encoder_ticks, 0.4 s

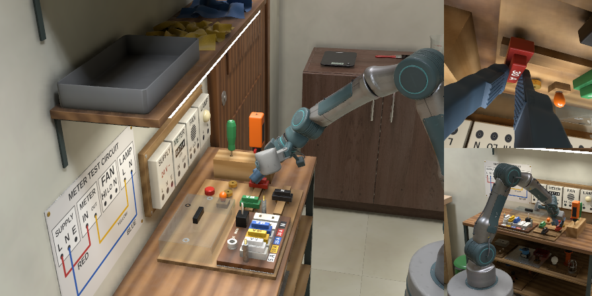R joints 43 21 110 50 20 -64, 542 -380 60, 60 -19 -78, 35 93 5, 13. Torso joints 26. Base. Camera 740 1211 984, -5 -89 -45, -100 8 -4
2533,2284,3296,2618,2281,1319,13,26,0,0,2048

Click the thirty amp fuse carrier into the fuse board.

2524,2250,3289,2533,2303,1416,0,26,0,0,2048
